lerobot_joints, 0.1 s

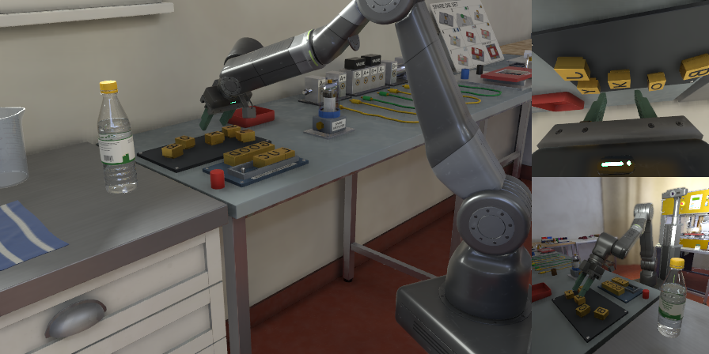R joints -41 36 73 -25 35 38, 648 357 922, 61 20 -76, -32 95 0, 50. Torso joints 274. Base. Camera -614 684 1274, 88 -32 -36, -35 -94 -3
{"j1.pos": -40.8, "j2.pos": 35.8, "j3.pos": 73.5, "j4.pos": -25.5, "j5.pos": 35.4, "j6.pos": 38.5, "grip.pos": 46, "t1.pos": 274.0, "forward.pos": 0.0, "left.pos": 0.0, "turn_left.pos": 0.0}

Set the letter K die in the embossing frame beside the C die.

{"j1.pos": -40.9, "j2.pos": 35.6, "j3.pos": 73.5, "j4.pos": -25.1, "j5.pos": 35.8, "j6.pos": 38.9, "grip.pos": 46, "t1.pos": 274.0, "forward.pos": 0.0, "left.pos": 0.0, "turn_left.pos": 0.0}
